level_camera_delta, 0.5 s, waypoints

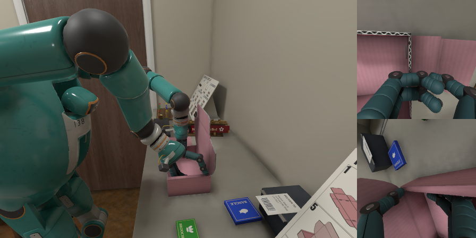R 50 368 494, 70 71 -7, -69 69 21, 47, tips 0 -33 145, 12 33 146, -12 29 146. L 4 398 702, 0 99 17, -8 -17 98, 0, tips 0 31 129, 12 23 93, -12 23 89. Base. Camera 425, -1 33 94, 100 2 0

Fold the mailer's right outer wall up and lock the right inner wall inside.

R502522494497499502488t500502500i500498500m500500500 L497511501502500501500t500500500i500498504m500498505 B500500500
